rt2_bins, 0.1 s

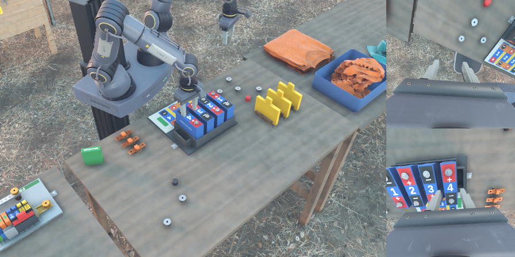R 431 -144 161, 0 0 -100, -34 -94 -1, 47. L 371 331 217, 0 0 -100, 0 -100 0, 58. Base. Camera 994 -1105 1213, -34 60 -72, 87 49 0

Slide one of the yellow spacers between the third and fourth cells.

0 128 128 132 128 128 128 146 128 128 128 128 128 128 121 128 128 128
